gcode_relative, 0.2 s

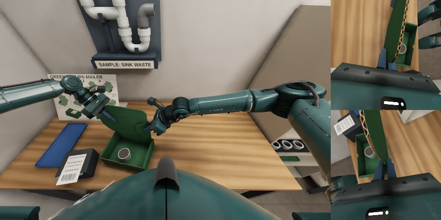R 411 84 165, 13 66 -74, 98 -19 0, 9. L 448 245 184, -12 -56 -82, -98 20 1, 3. Base. Head 0 45. Camera 109 -1 584, 71 0 -71, 1 -100 0

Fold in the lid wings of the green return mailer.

T1 G91 G1 X3.3 Y-1.4 Z-0.6 A0.5 B0.0 C-0.1 S0.2
T2 G91 G1 X0.0 Y0.0 Z0.0 A0.0 B0.0 C0.0 S0.0
